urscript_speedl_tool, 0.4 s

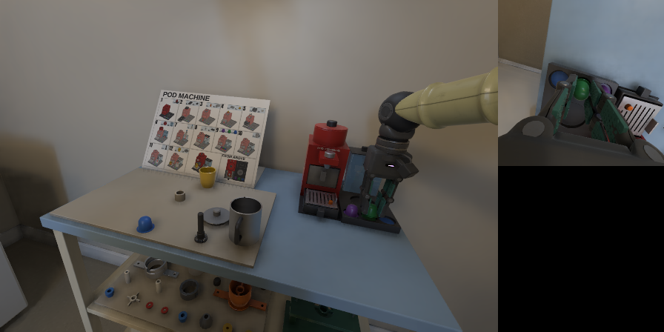R 333 284 488, 0 100 0, -97 0 25, 24. Camera 341, 2 38 93, 100 -7 0

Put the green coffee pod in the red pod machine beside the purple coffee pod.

speedl(in_tool([0.001, -0.001, 0.020, -0.01, 0.03, 0.01]), a=5)
rq_move(212)
